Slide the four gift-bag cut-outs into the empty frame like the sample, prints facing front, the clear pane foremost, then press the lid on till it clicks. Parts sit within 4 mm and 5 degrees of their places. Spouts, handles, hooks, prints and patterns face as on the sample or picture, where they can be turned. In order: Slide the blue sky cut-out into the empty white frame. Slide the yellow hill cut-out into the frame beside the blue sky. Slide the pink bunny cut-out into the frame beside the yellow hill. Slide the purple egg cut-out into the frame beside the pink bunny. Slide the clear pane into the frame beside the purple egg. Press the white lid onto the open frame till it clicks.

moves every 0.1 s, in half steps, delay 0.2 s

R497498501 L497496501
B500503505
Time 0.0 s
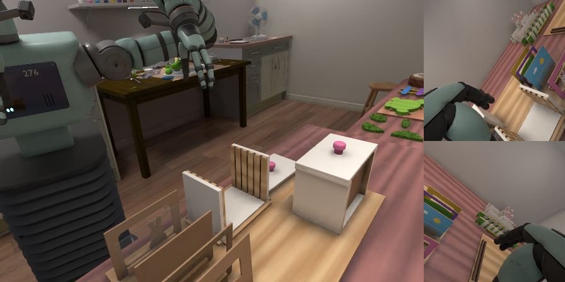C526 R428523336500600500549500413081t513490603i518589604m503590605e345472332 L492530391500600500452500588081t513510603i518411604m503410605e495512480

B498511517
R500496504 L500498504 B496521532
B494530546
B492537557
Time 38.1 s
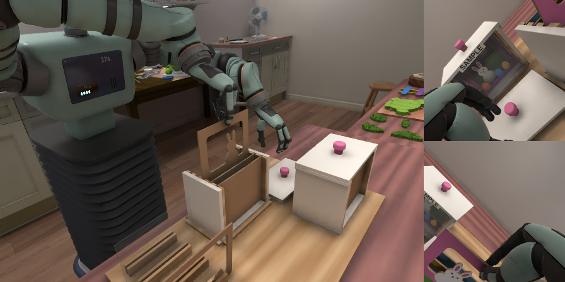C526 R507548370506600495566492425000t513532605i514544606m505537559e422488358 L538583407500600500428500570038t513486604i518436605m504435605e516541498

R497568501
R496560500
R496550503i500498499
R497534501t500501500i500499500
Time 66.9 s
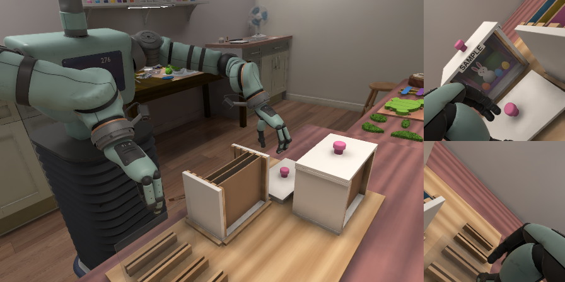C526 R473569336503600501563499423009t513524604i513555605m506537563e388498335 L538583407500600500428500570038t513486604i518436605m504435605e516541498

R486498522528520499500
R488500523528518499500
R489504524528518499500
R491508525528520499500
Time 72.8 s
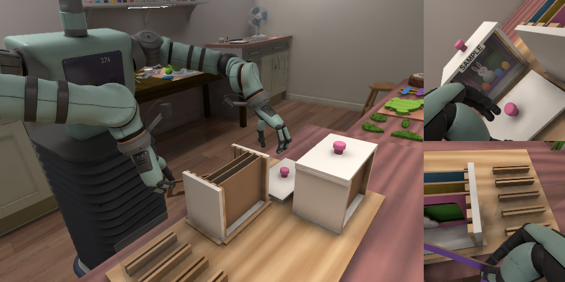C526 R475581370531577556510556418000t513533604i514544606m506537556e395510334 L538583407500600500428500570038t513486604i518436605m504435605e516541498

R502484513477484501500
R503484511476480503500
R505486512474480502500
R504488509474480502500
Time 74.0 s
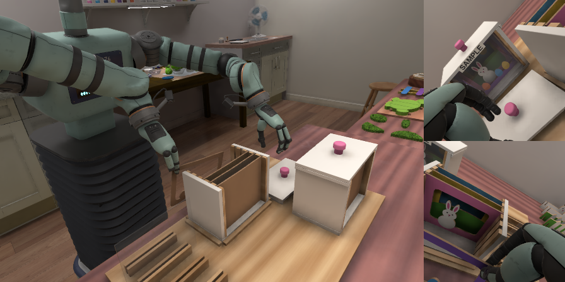C526 R477575374513598516546508412000t513533604i514544606m506537556e410495345 L538583407500600500428500570038t513486604i518436605m504435605e516541498

R496502498487486500500
R496504495491490500500
R496504495493494501500
R498502495
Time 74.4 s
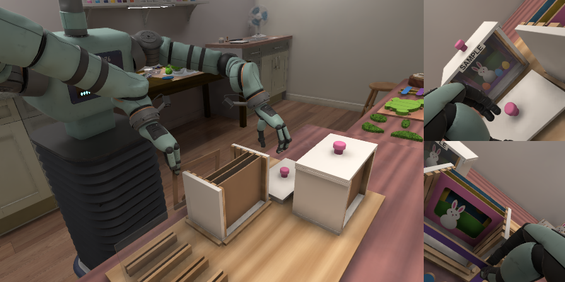C526 R477576374512599503557496418000t513533604i514544606m506537556e413493348 L538583407500600500428500570038t513486604i518436605m504435605e516541498

R497500496499498502500t502505499
hold
R497498501
hold
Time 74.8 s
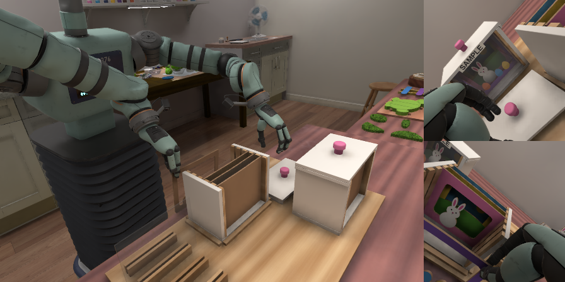C526 R477577372511599501559494420000t513533604i514544606m506537556e414493348 L538583407500600500428500570038t513486604i518436605m504435605e516541498

hold
R500496500495500497500
R500496500490500497500
R502496501487500500500
R503496499485500499500
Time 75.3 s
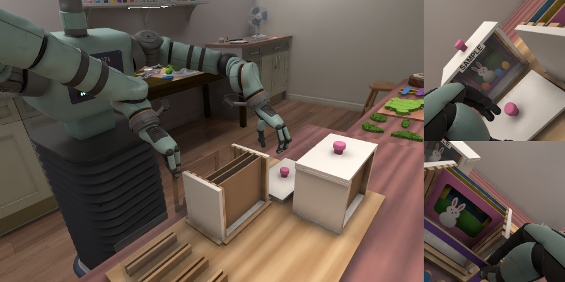C526 R477577372512599499559492420000t513533604i514544606m506537556e414493348 L538583407500600500428500570038t513486604i518436605m504435605e516541498

R503498499486500497500
R501498498489500499500
R498500499493500501500
R498500499496500500500
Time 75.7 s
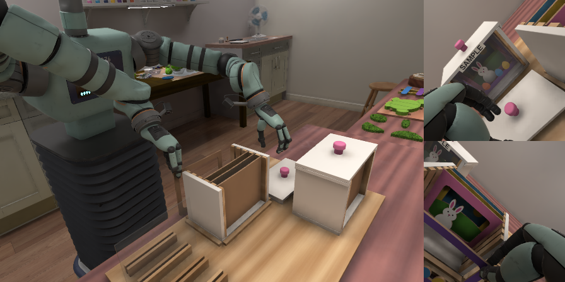C526 R478577372513599489559483421000t513533604i514544606m506537556e418492352 L538583407500600500428500570038t513486604i518436605m504435605e516541498

hold
R497498501498500499500
hold
hold
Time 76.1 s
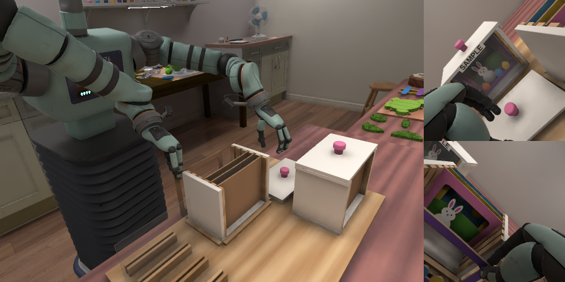C526 R478577371513598485559480422000t513533604i514544606m506537556e420491354 L538583407500600500428500570038t513486604i518436605m504435605e516541498

hold
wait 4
Rt500503499i500497499
Rt501500500i500499500
Rt500499500i500501500
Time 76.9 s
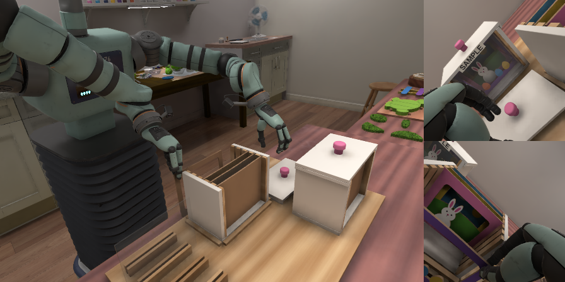C526 R478577371513598485559480422000t513533604i514544606m506537556e420491354 L538583407500600500428500570038t513486604i518436605m504435605e516541498

Rt500498500i500502500
Rt500497500i500502500
Rt500497500i499504500
Rt500494500i499510499m500500503
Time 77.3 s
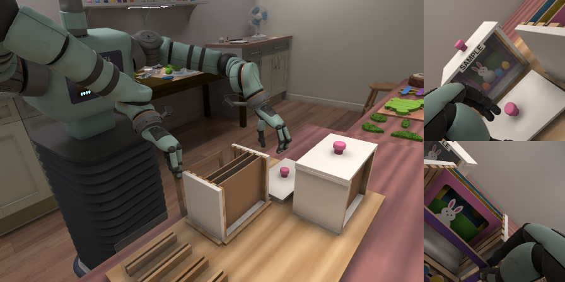C526 R478577371513598485559480422000t513531605i514544606m506537556e420491354 L538583407500600500428500570038t513486604i518436605m504435605e516541498

Rm500500505
Rt500498500i500507499
Ri500503500m500500502
R496496500m500500502
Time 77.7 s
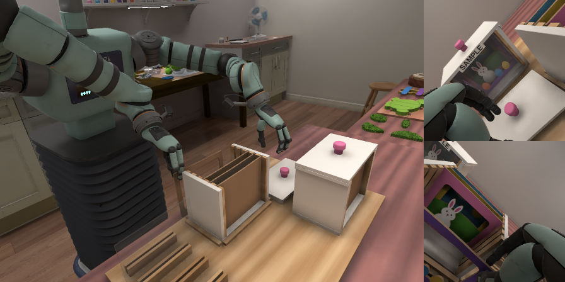C526 R478577371513598485559480422006t513525605i513551605m506537559e420491354 L538583407500600500428500570038t513486604i518436605m504435605e516541498

hold
hold
hold
hold
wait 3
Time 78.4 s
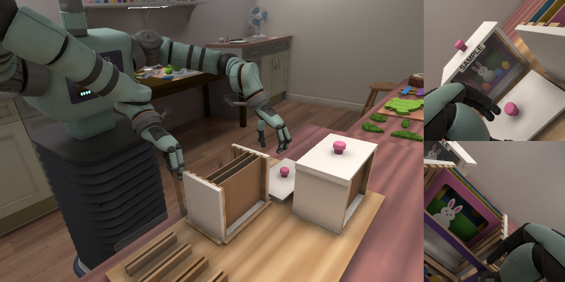C526 R478577371513598485559480422007t513526605i513553605m506537562e420491354 L538583407500600500428500570038t513486604i518436605m504435605e516541498

R503498504
R510498510
R518498517504500502500
R523496521504498505500
R523496520506498506500
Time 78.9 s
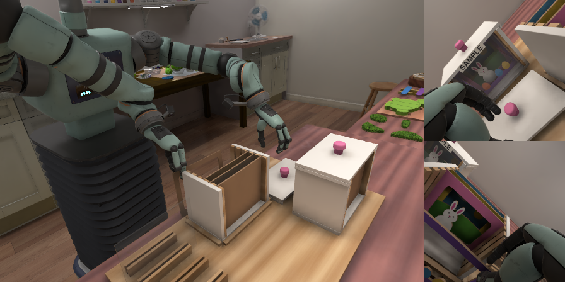C526 R480577373513598485559480422007t513526605i513553605m506537562e421492355 L538583407500600500428500570038t513486604i518436605m504435605e516541498

R524496518506498506500
R524496518506498506500
R524496518507498504500
R524496518507496504500
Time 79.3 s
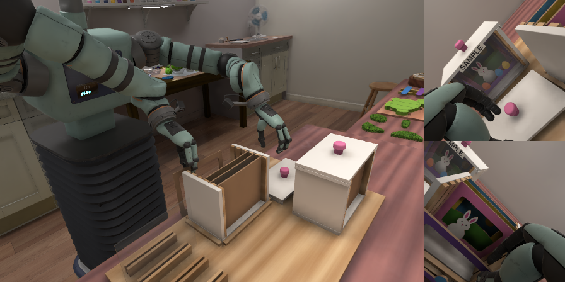C526 R485577377508599489561486422007t513526605i513553605m506537562e424493357 L538583407500600500428500570038t513486604i518436605m504435605e516541498

R522496514506496506500
R515496510
hold
hold
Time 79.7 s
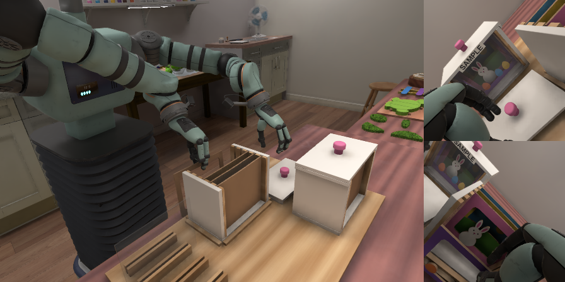C526 R491577381504600494563493423007t513526605i513553605m506537562e427494359 L538583407500600500428500570038t513486604i518436605m504435605e516541498

hold
hold
R497498501
hold
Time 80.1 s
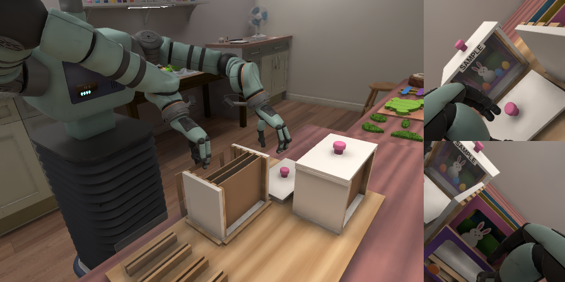C526 R491577381505600494563493423007t513526605i513553605m506537562e427495360 L538583407500600500428500570038t513486604i518436605m504435605e516541498

hold
Rt500505500i500496500
Rt499506500i500495500
R498496499i500495500
Rt500506500i501494500
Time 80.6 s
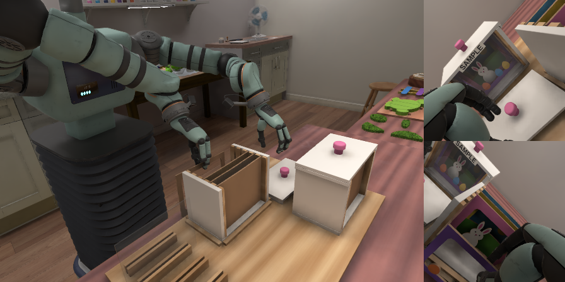C526 R491577382505600494563493423005t513527605i513552605m506537562e427495360 L538583407500600500428500570038t513486604i518436605m504435605e516541498

Rt500506500i501495500
Ri501494500m500500501
Rt500504498i500496498m499500500
Ri500495498m500500498
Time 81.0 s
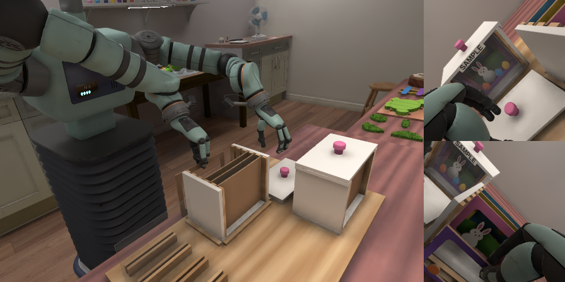C526 R491577381505600494563493423000t513533605i514546606m506537562e427495360 L538583407500600500428500570038t513486604i518436605m504435605e516541498

Ri500497498
Rt501505498i500499499m500500497
hold
hold
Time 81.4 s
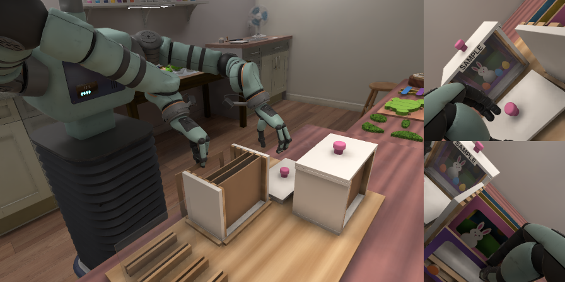C526 R491577381505600494563493423000t512532605i514543605m505537560e427495360 L538583407500600500428500570038t513486604i518436605m504435605e516541498

R496494500
R496490500
R496478503
R495466504
R493452505
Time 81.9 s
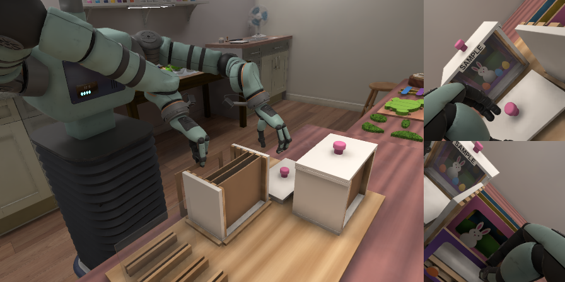C526 R491576381505600494563493423000t513532605i514543605m505537559e427494360 L538583407500600500428500570038t513486604i518436605m504435605e516541498

R493442505
R495432504503498499500
R495424504
R496422503501498498500
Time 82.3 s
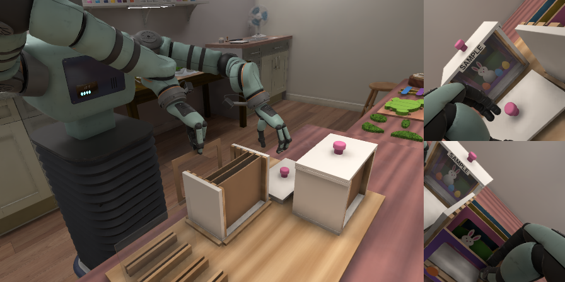C526 R491569382505600494563492423000t513532605i514543605m505537559e424488360 L538583407500600500428500570038t513486604i518436605m504435605e516541498

R499422502501498498500
R501426498501498498500
R506430494501498498500
R514444487501498498500
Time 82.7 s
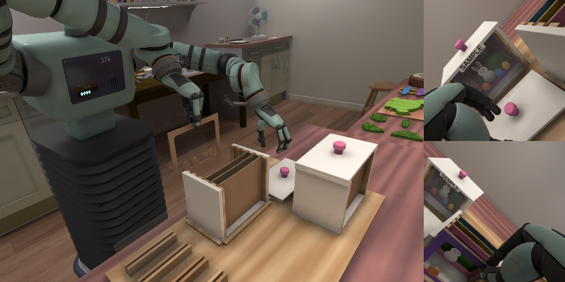C526 R490550383506600496565493424000t513532605i514543605m505537559e418479360 L538583407500600500428500570038t513486604i518436605m504435605e516541498

R519460481
R528476474
R535490469
R532502470501498498500
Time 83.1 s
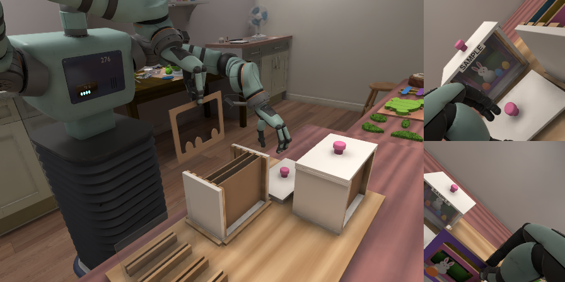C526 R494538380507600497566493425000t513532605i514543605m505537559e414475360 L538583407500600500428500570038t513486604i518436605m504435605e516541498

R525506475
R517504482
R508504489
R503500495
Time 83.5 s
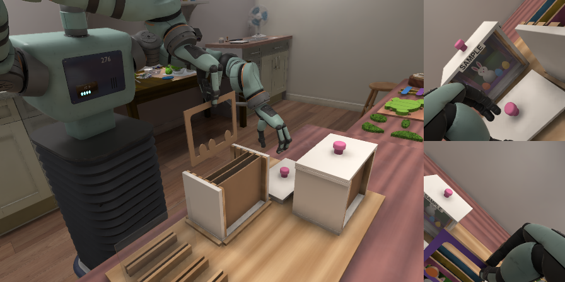C526 R501538374507600497566493425000t513532605i514543605m505537559e417478360 L539583407500600500428500570038t513486604i518436605m504435605e516541498

R501498498
hold
R497498501
hold
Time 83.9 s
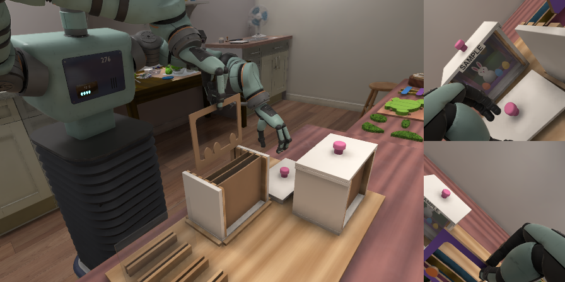C526 R503539372507600497566493425000t513532605i514543605m505537559e418479360 L538583407500600500428500570038t513486604i518436605m504435605e516541498

hold
R496502500
R496506498500502500500
R497506496
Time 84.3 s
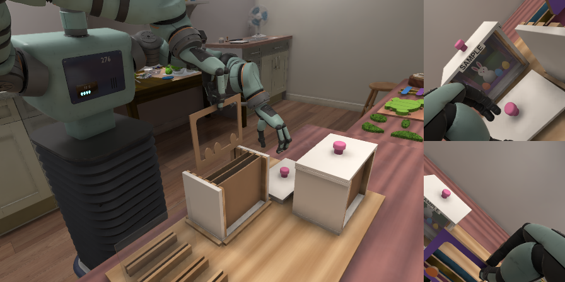C526 R503539373507600497566493425000t513532605i514543606m505537559e418479360 L538583407500600500428500570038t513486604i518436605m504435605e516541498

R495506497
R496506498
R496504500
R496504500
